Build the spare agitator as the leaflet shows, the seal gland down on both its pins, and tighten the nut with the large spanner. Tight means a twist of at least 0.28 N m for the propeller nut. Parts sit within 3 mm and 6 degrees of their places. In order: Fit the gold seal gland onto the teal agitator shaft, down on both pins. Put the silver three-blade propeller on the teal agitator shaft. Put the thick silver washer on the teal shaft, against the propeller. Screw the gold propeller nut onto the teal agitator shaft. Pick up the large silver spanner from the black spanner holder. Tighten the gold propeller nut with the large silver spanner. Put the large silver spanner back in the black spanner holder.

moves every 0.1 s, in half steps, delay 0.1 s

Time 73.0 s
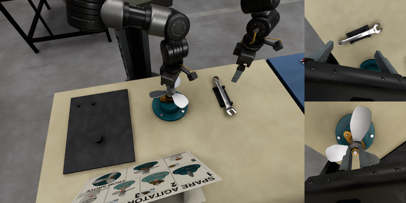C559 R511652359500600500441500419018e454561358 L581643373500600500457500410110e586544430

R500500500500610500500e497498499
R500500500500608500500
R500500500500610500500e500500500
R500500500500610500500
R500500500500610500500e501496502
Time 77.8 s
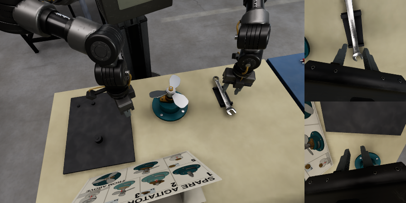C559 R464643325500600500456500590028e412554350 L579669363500600501600500491042e585578420

R424502446 L499540498499448498500
R435502455 L499528498500470500500
R448500463
R471500479
hold
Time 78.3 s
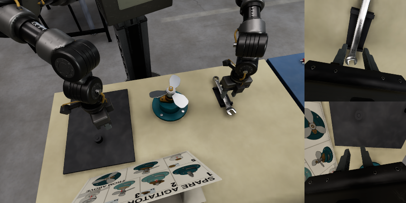C559 R450643314500600500456500590028e403555350 L579675362500600500599500516042e584584419

L501500502
hold
hold
L498522501
L498542501
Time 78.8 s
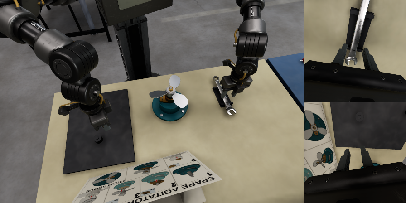C559 R450643314500600500456500590028e403555350 L579675362500600500599500516042e584584419

L498550501
R500500500 L502538499
L500522500
L500508500
R498498501
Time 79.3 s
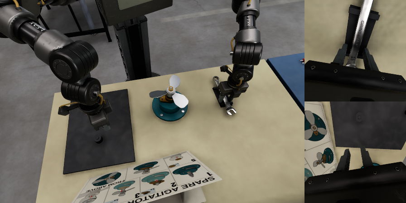C559 R450643314500600500456500590028e403555350 L579684362500600500599500516042e582590418

L499500503500500500468
hold
hold
hold
hold
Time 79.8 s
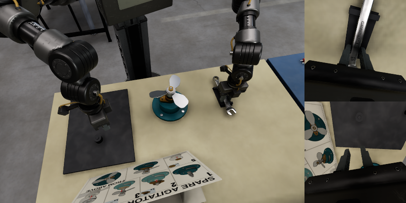C559 R449643314500600500456500590028e403555350 L579684363500600500599500515021e583590419

hold
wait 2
L497470499
L491440501
L478408503499498498500
L459396511500496500500e508418509
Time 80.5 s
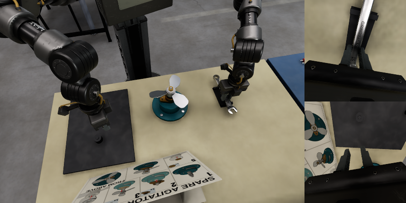C559 R450643314500600500457500590028e403555350 L578677363500600500599500516020e585584420

Re504494502 L442390511500492500500e498404504
L434394514502488499500e487404502
L424402516502488499500e474408498
L415414518502488499500e467412498
L400440521503486501500e458432492
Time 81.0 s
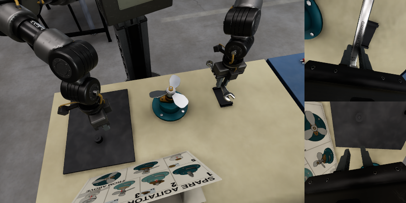C559 R449643314500600500457500590028e404554351 L563652366501600499597499523020e582561420

L389466523503486501500
L381486524502488499500
L379496523500488500500e440482473
L379502526500486500500e432482472
L382502526502486499500
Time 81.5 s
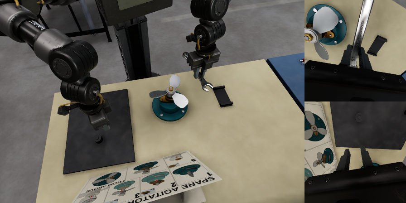C559 R449643314500600500457500590028e404554351 L535646371502600500594498534020e569554415

L392502524502490499500
L410502518500492500500
L448502512
L479500505
L498498501
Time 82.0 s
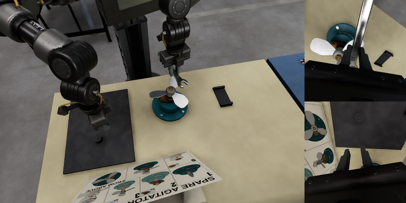C559 R449643314500600500457500590028e404554351 L514647376503600500591497541020e558555411

L501498502501500502500
hold
hold
L471500508
L441502517
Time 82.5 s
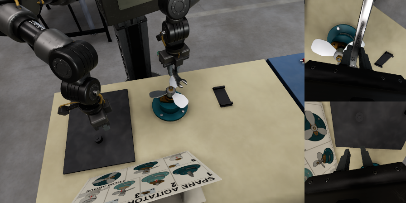C559 R449643314500600500457500590028e404554351 L514647376502600501591498541020e557555411

L412508524
L409516527
L441528514
L484534499
L510526493
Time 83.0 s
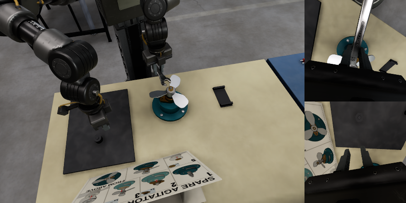C559 R449643314500600500457500590028e404554351 L497651380503600501591497541020e546560407

L509510496
hold
hold
hold
hold
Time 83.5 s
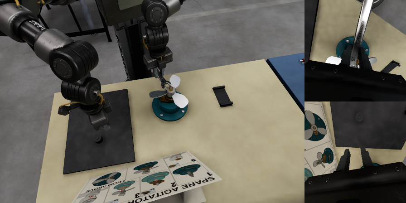C559 R449643314500600500456500590028e404554351 L498653379502600501591498541020e546561407

hold
L504498499
L506498498500498500500
L504498495
L499498496500496500500
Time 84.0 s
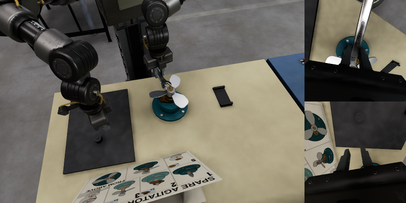C559 R449643314500600500457500590028e404554351 L499653379502600501591498542020e547561407

L494498495500492500500
L491498494500488500500
L490500492500486500500
L492500491500484500500
L492498491500484500500
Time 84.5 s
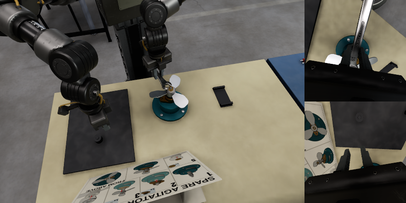C559 R449643314500600500457500590028e404554351 L498653377502600501587497550020e545562406

L492498491501484502500
L492498491500484500500
L493498490500484500500
L496498491498488501500
L502498492498492501500
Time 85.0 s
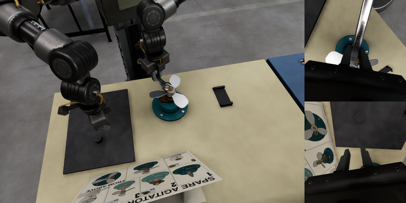C559 R449643314500600500457500590028e404554351 L496653375502600502579497562020e542563405

L507500493
L510500493
L511500495500500500500
L511498495
L510498493
